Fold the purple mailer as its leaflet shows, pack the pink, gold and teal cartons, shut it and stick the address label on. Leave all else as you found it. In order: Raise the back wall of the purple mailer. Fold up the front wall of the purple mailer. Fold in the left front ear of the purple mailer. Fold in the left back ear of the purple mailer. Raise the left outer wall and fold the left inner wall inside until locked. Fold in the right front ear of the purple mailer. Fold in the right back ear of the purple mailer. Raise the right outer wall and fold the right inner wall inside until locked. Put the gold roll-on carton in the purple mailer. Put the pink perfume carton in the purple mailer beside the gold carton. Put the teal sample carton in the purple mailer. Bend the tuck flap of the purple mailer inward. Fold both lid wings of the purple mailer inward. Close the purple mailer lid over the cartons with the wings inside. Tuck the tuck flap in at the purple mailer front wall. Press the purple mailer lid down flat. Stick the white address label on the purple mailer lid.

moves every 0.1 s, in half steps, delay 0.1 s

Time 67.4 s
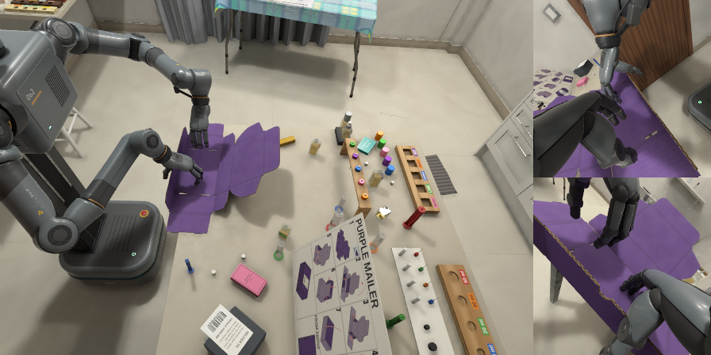C554 R438733419489599495598512516096t517485620i528598625m506603624r483594621e374696339 L448720458500600502495498600054t517488624i527418625m506418625r484418621e381677536

Rt500499499i500498500 L499496542476464519500t500505500i501495500m500494500r499494500
Rt500499499i500499500 L503504537469454525500t500502500i500498500m500498500r500498500
Rt500499500 L502508534465450527500t500504500i500496500m500495500r500495500
Rm500496501 L503508532466450525500m500498500r500498500
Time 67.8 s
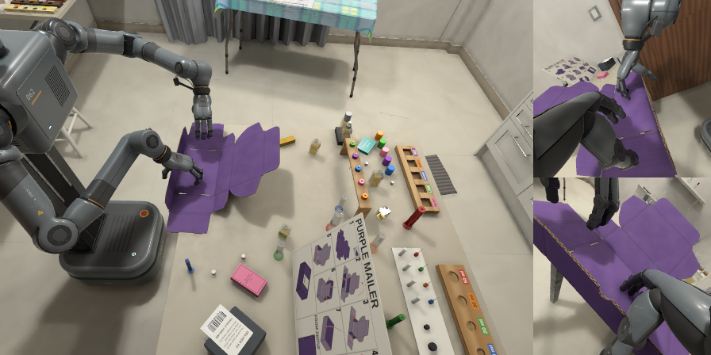C554 R437733419489599495598512516096t516483619i528599625m506602624r483593621e374696339 L447719466487597481467514593062t517493624i527414625m506413625r484413621e372678542

L502508534466450525500t500503500i500497500m500497500r500497500
L501510533466450525500t500503500i500497500m500498500r500498500
L501510533466450525500t500503500m500497500r500497500
L501510533466450525500t500503500i500497500
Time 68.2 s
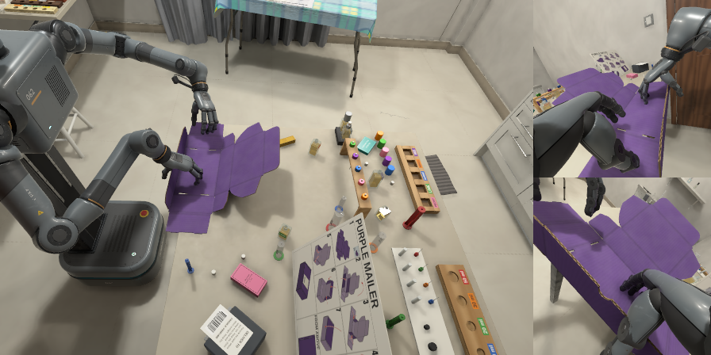C554 R437733419489599495598512516096t516482619i528599625m506602624r483593621e374696339 L447720473482585451432525569069t517496624i527410625m506410625r484410621e359682546

L499510532464450525500m500498500r500498500e440508510
L497510530464450525500t500502500i500498500m500498500r500498500
L497510530466450525500
L499510529466450525500t500502500i500498500m500498500r500498500
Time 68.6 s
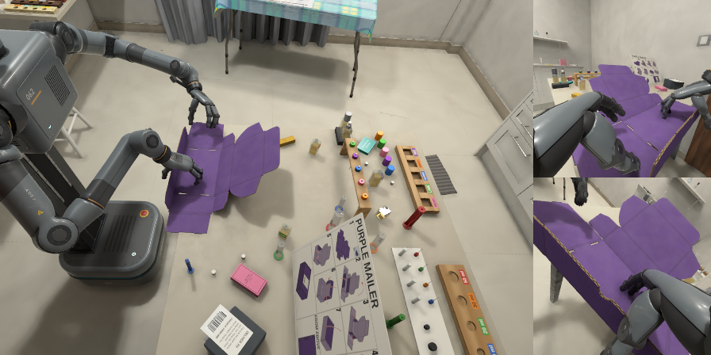C554 R437733419489599494598512516096t516482619i528599625m506602624r483593621e374696339 L447721479491566425408522531074t516499624i528408625m506408625r483408621e346684548

L497510528466450525500
L497510528468452523500t500502500i500498500m500498500r500498500
L494508521474462518500
L495506514482472514500e482472517
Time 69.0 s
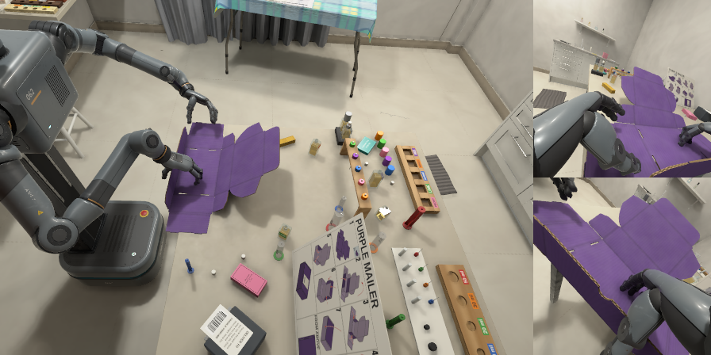C554 R437733419489599494598512516096t516482619i528599625m506602624r483593621e374696339 L446722485510546412401508492078t516501624i528406625m506406625r483406621e335683550

L496506509487478510500e494464521
L496508512488480509500e495468516
L485506506487480508500e468506493
L461504499489478502500e405572447
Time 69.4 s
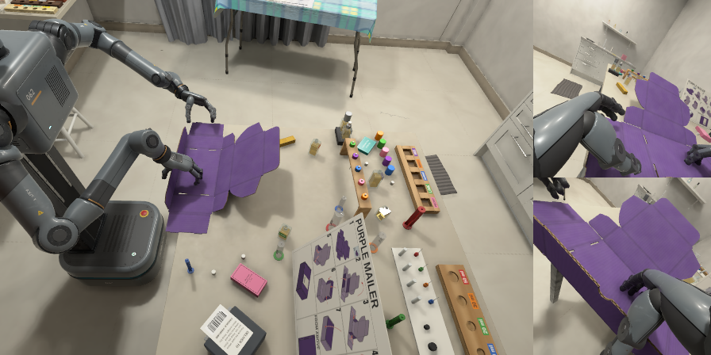C554 R437733419489599495598512516096t516482619i528598625m506602624r483593621e374696339 L445723488522538410403498475079t516501624i528406625m506405625r483405621e332676554

L441504496494476498500e367604404
L447508481500476497500e380602376
L468508459501480496500e421586369
L493506450501488498500e460566386
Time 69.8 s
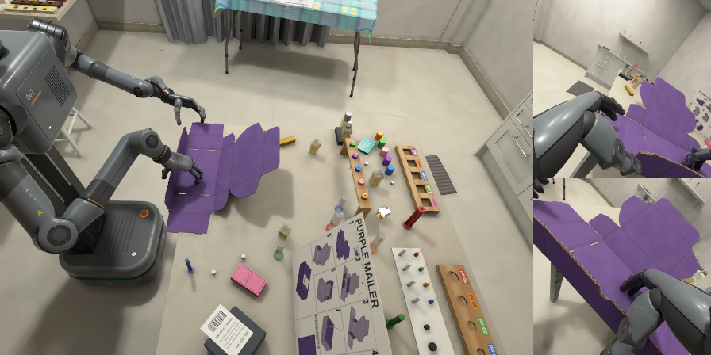C554 R437733419489599494598512516096t516482619i528599625m506602624r483593621e374696339 L435723485537534414409498460079t516501624i528406625m506405625r483405621e310694536

L506504455500492500500e488546416
L520504470e511532451
L534506485499500502500
L551504488499506504500
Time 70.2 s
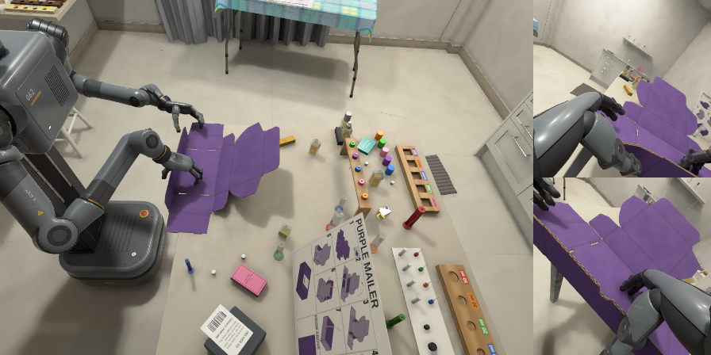C554 R437733419489599495598512516096t516482619i528599625m506602624r483593621e374696339 L436724477542534416411499455079t516501624i528406625m506405625r483405621e305705517

L563504479499512504500
L563504465498526506500
Ri501509498m500507500r499516499 L553504452497536508500t501499500
L541502445500538507500
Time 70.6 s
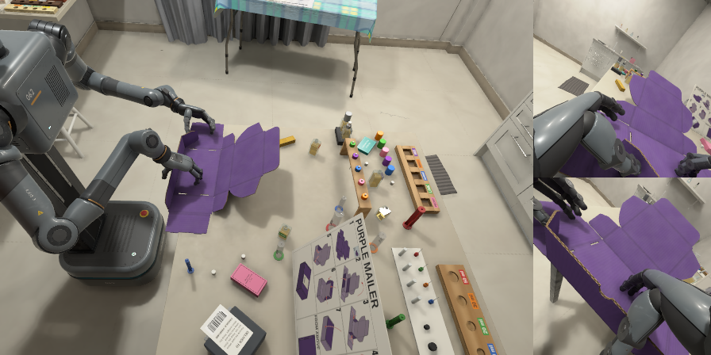C554 R437733419489599494598512516096t516483619i528598625m506601624r483593621e374696339 L449724471528534410405495468080t516502624i528406625m506405625r483405621e321707524

L527500438501536508500
Rt500502502m500506501 L509500434506526509500t502498500
Rt501503502m500507501 L493500435507518510500t502498500
Rt501504502m500508501 L485500446508512509500
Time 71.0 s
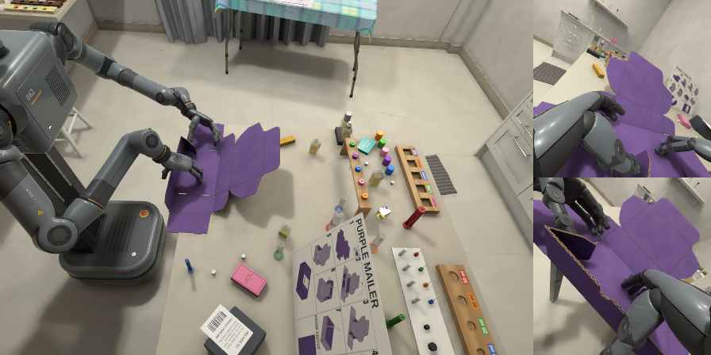C554 R437733419489599494598512516096t516483619i529607623m506604623r482608620e374696339 L452724459506536407401490490080t516502624i528406625m506405625r483405621e341700535

Rm500509500 L485500469507508508500
Rm500509500 L495500506499500504500
Rm500510499 L507500545492494504500t500502500
Rm500510499 L513498580491486506500
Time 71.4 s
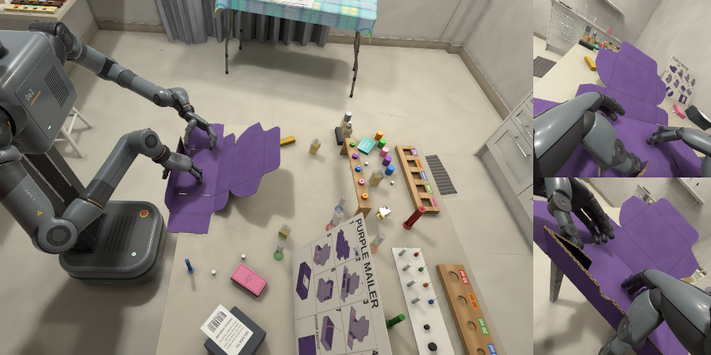C554 R437733419489599494598512516096t517486621i529607623m506606624r482609620e374696339 L449724454499539408401485495077t518499624i528406625m506405625r483405621e343701534

L518494603492478507500
Rt499500500 L521490603492478514500
L526488589492484524500t499500500
L540486567487498540500
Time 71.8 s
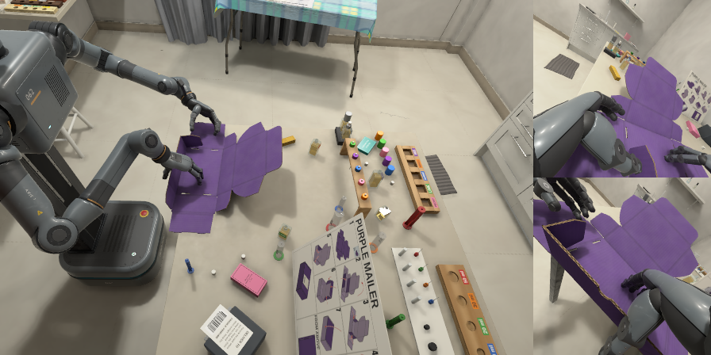C554 R437733419489599494598512516096t517486621i529607623m506612623r482609620e374696339 L452722474509533406405476482080t518501624i528406625m506405625r483405621e338696540

Rm500502500 L554484548483512552500
L562482534481520556500
Rm500500501 L565488526482518551500
Rm500499501 L574502515489512534500
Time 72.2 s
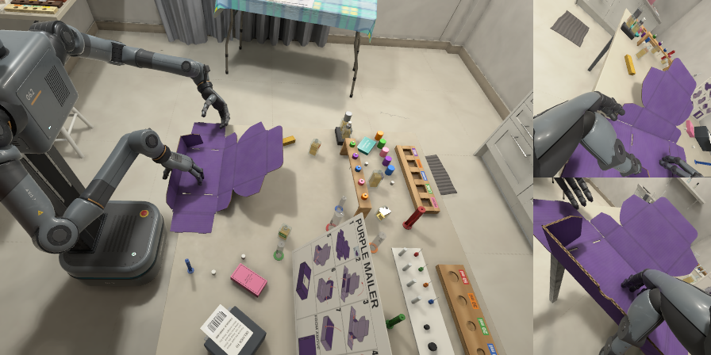C554 R437734419489599494598512516096t517486621i529607623m506613623r482609620e374696339 L463718484490521403419441496079t517501624i528406625m506405625r483405621e354689543

Rm500498501 L580514500495506516500
Rm500497502 L568518473
Rm500496502 L544516448
Rm500495502 L521508441
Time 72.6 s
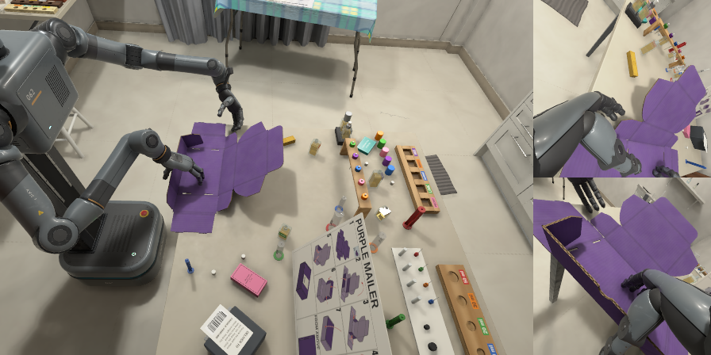C554 R437734419489599494598512516096t517486621i529607623m506613623r482609620e374696339 L477720481483515403427432502079t517501624i528405625m506405625r483405621e375686534

L505502449
Rm500494502 L485502469502500494500
Rt501500500m500493503 L467500488504502485500
Rm500492503 L449496495504502475500
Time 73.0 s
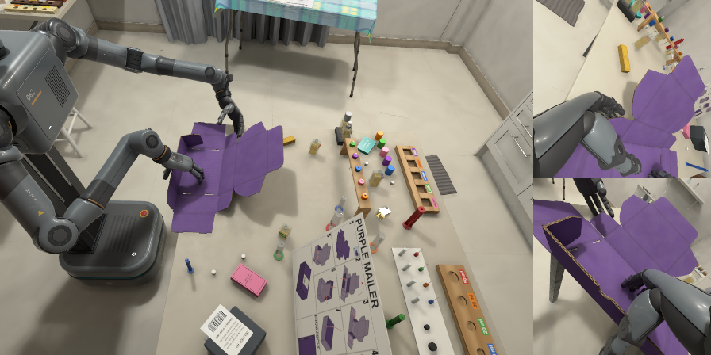C554 R437734419489599494598512516096t517486621i529607623m506613623r482609620e374696339 L476720472483517403424435501080t517501624i528405625m506405625r483405621e376688531

Rm500492503 L436492489504502471500
Rm500492502 L430488477502504474500
Rm500492502 L438478466501504478500
L457478451i500503500
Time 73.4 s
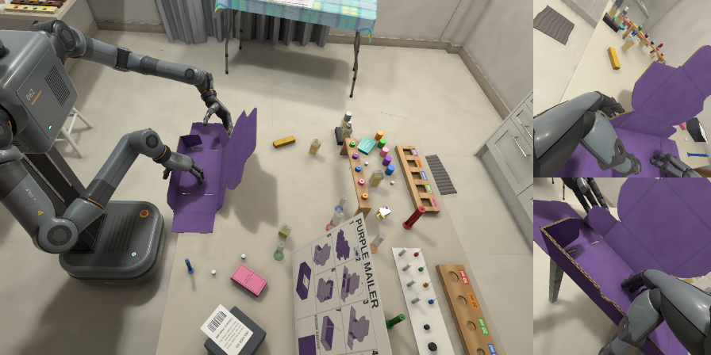C554 R437733419490599494598511516096t517485621i529607623m506611624r482609620e374696339 L464718470486523404414449501081t517501624i528404625m506405625r483405621e361692537

Rm500491502 L477482440
L493488442498500506500i500504500
L503494455498500509500
Rt499500500m500491502 L505500476
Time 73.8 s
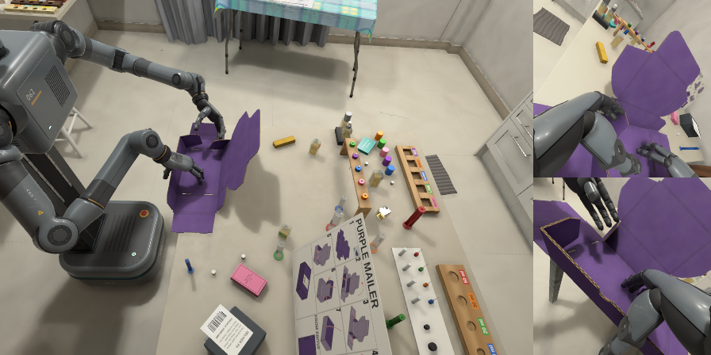C554 R438733419489599494598511516096t517485621i529607623m506610623r482609620e374696339 L458714458486523404413451501079t517501624i528406625m506405625r483405621e357693538

Rm500491502
Rm500491502
Rm500491502
Rm500490502 Li500499500
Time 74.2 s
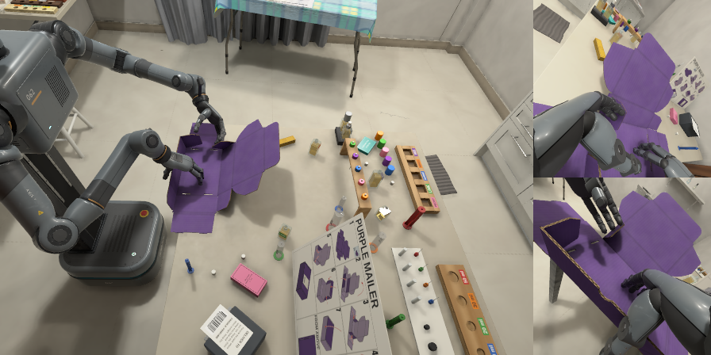C554 R438733419489599494598511516096t516485621i529607623m506610623r482609620e374696339 L458714456486523404413450501079t517501624i528407625m506405625r483405621e358694537

Rt500503501i500499500m500496501r500496501 L501500506
Rt500508502i500497501r501494501 L497500520
Ri500497501m500498500 L493498542501500498500i500499500
Rm500498501 L488498566502496494500i500499500
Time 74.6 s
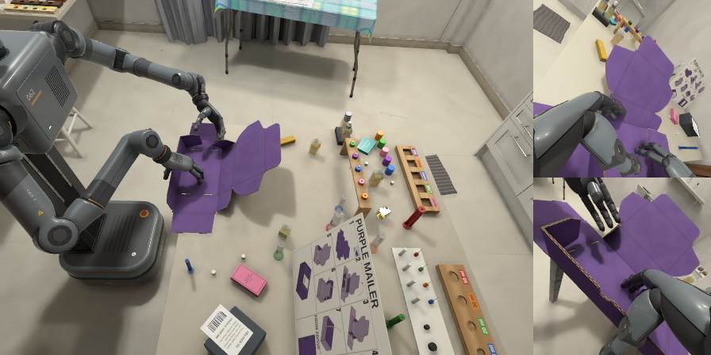C554 R438733419489599494598512516096t517487621i529606623m506610623r482605621e374696339 L458714458486522404413450501079t517501624i528406625m506405625r483405621e358693538

Rt500507502i500494502m500493502r500498500 L480500577505490484500i500499500
Rt500507502i499493502m500491502r501493500 L471506576509482467500
L465510571515476454500
Rm500491502 L461514566516472445500
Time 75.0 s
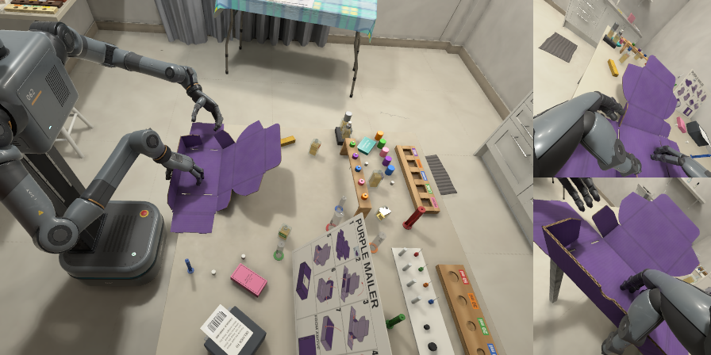C554 R438734419489599494598512516093t517496624i529601625m506609623r483599621e374696339 L453714475500529404406467490080t517501624i528405625m506405625r483405621e345692543

L457518561519468442500e382508484
L451524556520468440500e388502479
Rt500500501i500498501 L449530549520468443500e418470509
Rt500498500i500499500m500494502 L451536543518470449500e458444533
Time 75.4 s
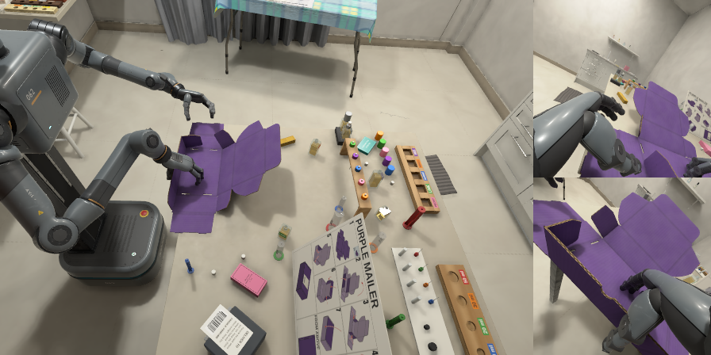C554 R438733419489599494598512516090t517498624i528600625m506607623r483596621e374696339 L444719489536534413407512465080t517501624i528405625m506405625r483405621e320692541

Rt500497500 L451540536517474450500e481456528
L458554533519474452500
Rt500499500i500502500 L464562525519480452500
Rt501499500 L474556515514486461500
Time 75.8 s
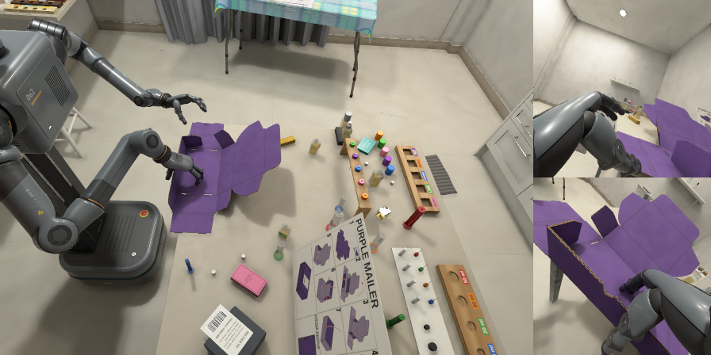C554 R438733419489599494598512516092t516494624i528597626m506607623r483596621e374696339 L436726497562528426424545453080t517501624i528405625m506405625r483405621e314685545

Ri500503499m500495501 L485542506509492474500
L503524500505496486500
L516508495
L529500491
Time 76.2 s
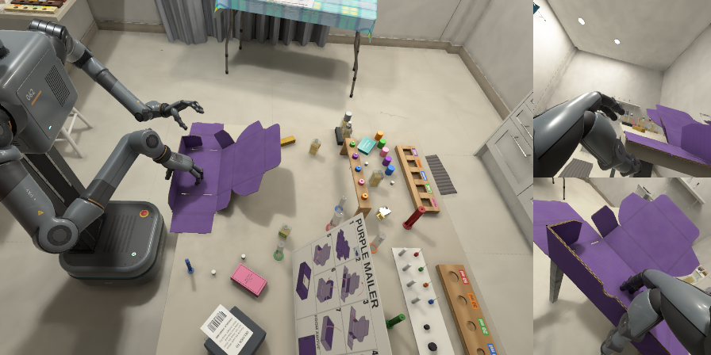C554 R437733419489599494598512516094t517493624i528600625m506607623r483596621e374696339 L434735500572519434440564452080t517501624i528405625m506405625r483405621e316692541

L537500490
L536498492
L526496495t500502500i500498500m500498500r500498500
L517488498497498508500
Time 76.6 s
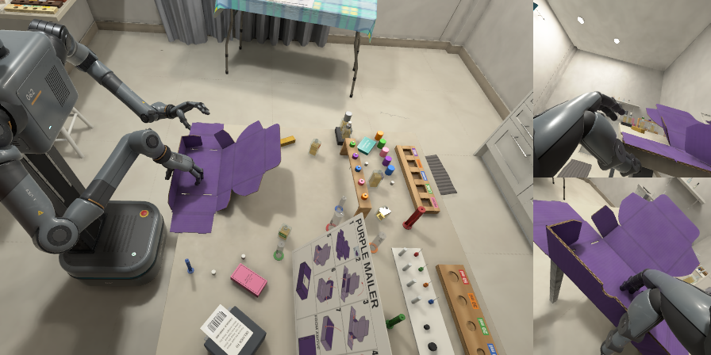C554 R437733419489599494598512516094t517493624i528600625m506607623r483596621e374696339 L440734498572519433439564452080t517501624i528405625m506405625r483405621e321695539

L512478501492498514500t500502500r500498500
L514464501486500522500t500502500i500498500m500498500r500497500
L522454501481502528500t500502500i500498500m500498500
L525462496483504530500t501503500i500497500m500497500r500497500e477502490
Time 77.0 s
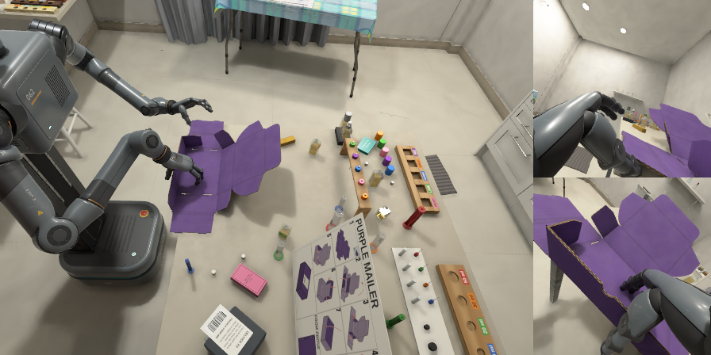C554 R437733419489599494598512516094t517493624i528600625m506607623r483596621e374696339 L443730498571522433434555449085t516504623i528403625m506403625r483403621e318694539

L526478492485504526500t501502500
L527484488484506525500
L527486488484508525500t501502500i500498500m500497500r500498500e483588365
L524490491484508525500r500498500e505576369
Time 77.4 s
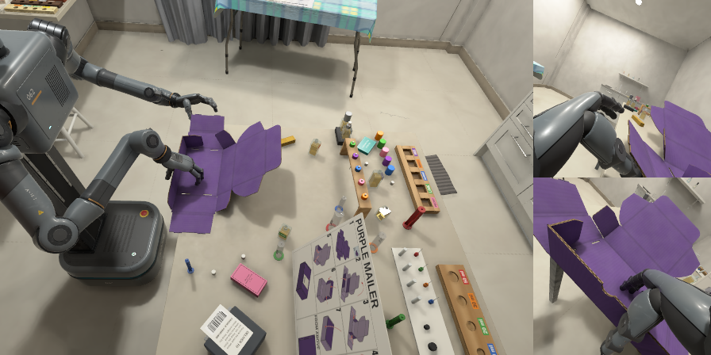C554 R438734419489599494598512516095t517493624i528600625m506608623r483596621e374696339 L448723496561527426422530446092t516509623i528400625m506400625r483400621e313700531

L526496492484508528500t502500500e527550413
L535496486483512532500t502500500i500498500m500498500r500497500e546528462
L543494479484518535500t502502499i500497499m500496500r500496500e566514499
L549494471485524534500t502502499
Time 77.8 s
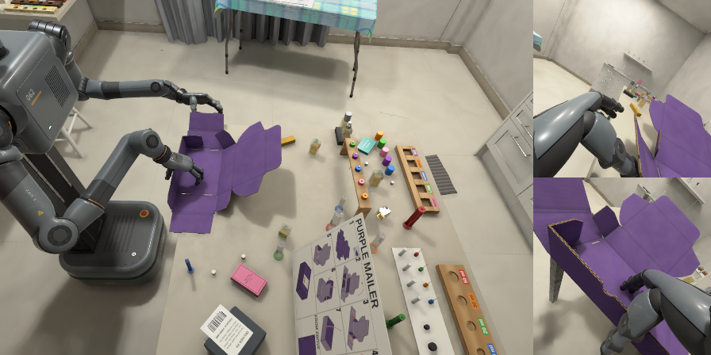C554 R438734419489599494598512516095t517493624i528601625m506608623r483596621e374696339 L454721493548529418413506451096t516511622i529397624m506397625r482397621e318711512

Rt499500500 L551496468485528534500t502500500i500501500m500500499r500501500
L554498468487528530500t503502499i500498499m500498499r500498500
L557500467490530527500t503503499i500496499m500496499r500496499
L563502469493530522500t502503499
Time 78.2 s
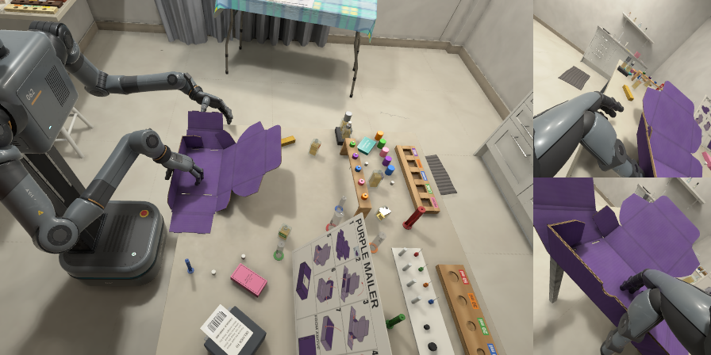C554 R437734419489599494598512516096t517492623i529601625m506608623r483596621e374696339 L464720486522528407406481472096t517513621i529396624m506395624r482395621e337710519

L572502474497530518500t502504499i500496498m500496499r500496498
L574504475499530514500t501503499
L572502477500528513500t501503499m500498499r500498499
L559502481502522511500i500498499
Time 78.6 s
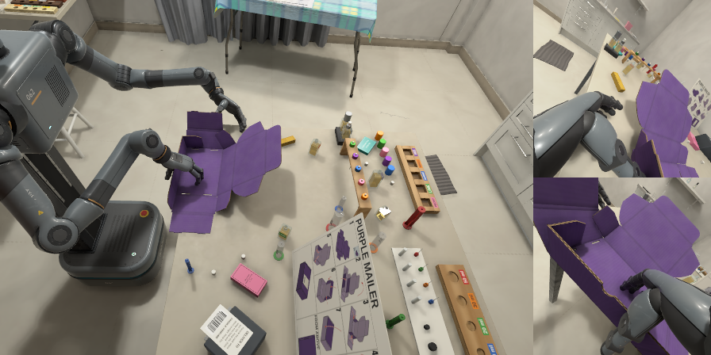C554 R438734419489599494598512516096t517492623i528601625m506608623r483596621e374696339 L478721479496527404405468495096t518518620i529391622m506390623r482390619e362703522

L540502487502514507500m500499499r500499500
L520502493502506504500t500499500
L508500496502502501500
L503500500t500498501
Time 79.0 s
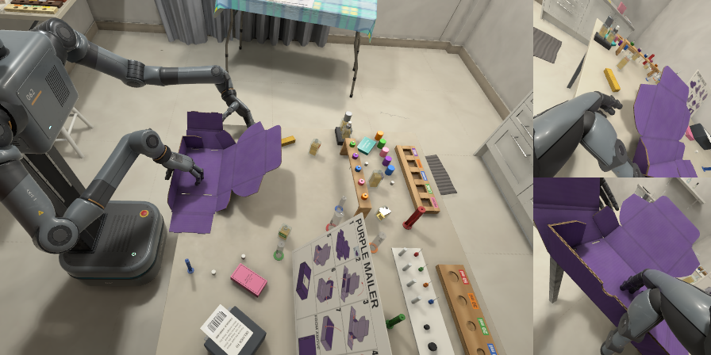C554 R438734419489599494598512516096t517492623i529601625m506608623r483596621e374696339 L484721477485527405407464505096t517519619i530390621m506389622r482389619e378696519

hold
Lt501498501
hold
L500502497499500502500t501498501
R497518498 L493502492498502503500t500498501
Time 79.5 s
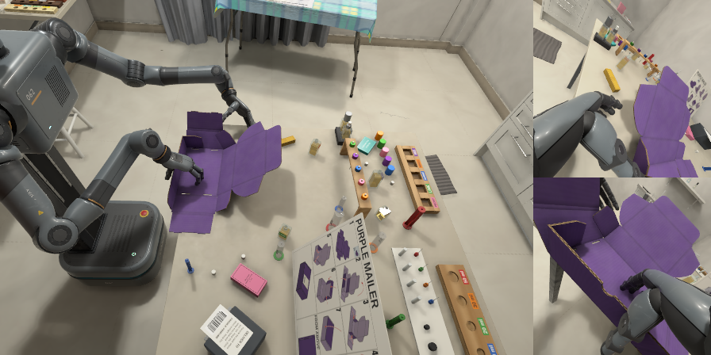C554 R438734419489599494598512516096t517492623i529601625m506608623r483596621e374696339 L484721477485527405407464505096t517518620i530390621m506389622r482389619e378696519

L485500484498504506500t500499499i500499499m500499499r500499499
R496520499 L475498474496506509500t500500499
R496522499 L469496467493506512500t501502498i500498499m500498499r500498499
L469496465492504514500
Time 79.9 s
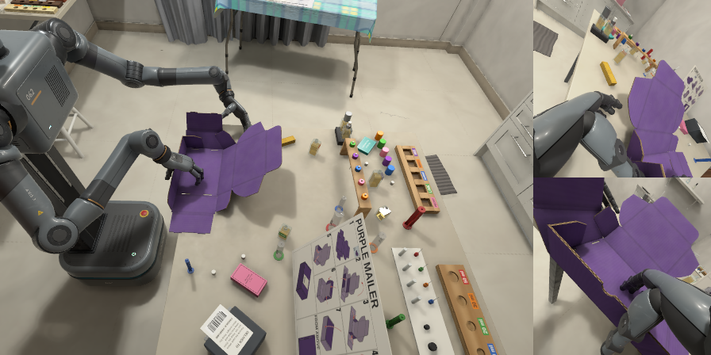C554 R438734419490599494598511516096t517492623i528600625m506608623r483596621e374696339 L480720473480523405409459509096t517516619i530389620m506388621r481388618e377697519

L472496464488500516500t501502499
L476494462485498516500t500502499
L479492462481500516500t500501500i500502501r500503501
L482490464476502512500t500494502i500506502m500502500r501506503
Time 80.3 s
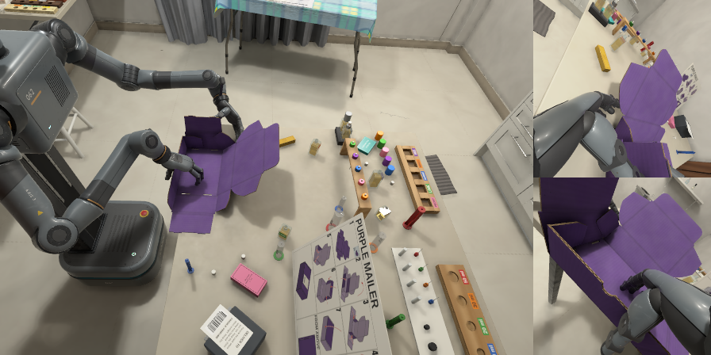C554 R438734419490599495598511516095t517492623i528600625m506608623r483596621e374696339 L474719466478514404414451513096t517519618i530387620m506387621r481387618e372700518

L481490468478502506500
L477488470488498496500m500502501
L475488474501490488500t500497501
L475492476511484486500t500497501i500502501m500501501
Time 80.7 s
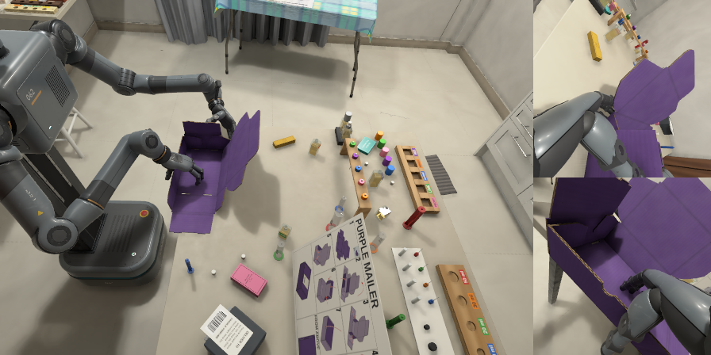C554 R438734419490599495598511516095t517492623i528600625m506607623r483596621e374696339 L469715459477500403416450520096t517513620i529392621m506388621r482393621e368704515

L477498480513482482500i500502501m500502500r500502501
L480504483512484477500t500498501i500502501m500502500
L484508485509488472500t499498501i500502501m500502501
L486512489505494469500t499499501m500500501
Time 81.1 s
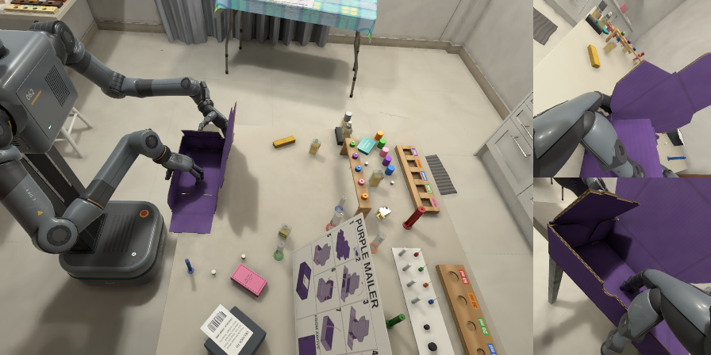C554 R438734419490599495598511516095t517492623i528600625m506607623r483596621e374696339 L464715456490510401408461505096t518511621i529393622m506390622r482392621e356709516

L489514494504498471500t498501500i500501501
L494516495503500472500t498500500m500501501
L495516496502502474500i500502501
L497514498503502480500
